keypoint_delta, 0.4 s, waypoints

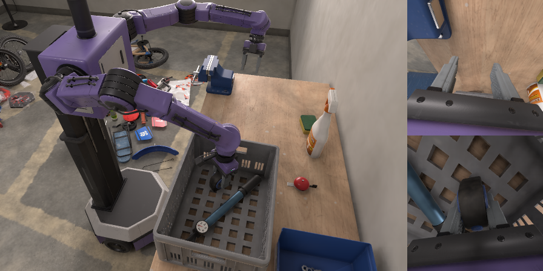R 67 821 598, -4 100 -3, -54 0 84, 36. L 222 723 1165, -15 91 -39, 93 0 -37, 58. Camera 1742, 0 71 71, 100 -1 0

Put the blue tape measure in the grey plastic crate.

R499498500514500480488500520
